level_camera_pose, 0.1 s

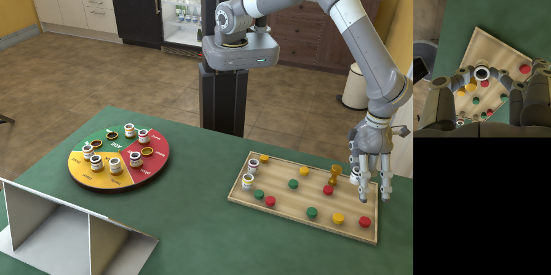R 451 682 731, 0 100 0, 3 0 -100, 28, tips 0 -27 176, 30 110 169, 0 24 178, -30 108 169. Base. Camera 769, 0 60 80, 100 1 0
R613670433500600500503500400028t500500500i500500500m500500500r500500500 B500500500

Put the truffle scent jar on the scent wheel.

R607660435500600500503500400013t500515495i500493504m500477492r500492505
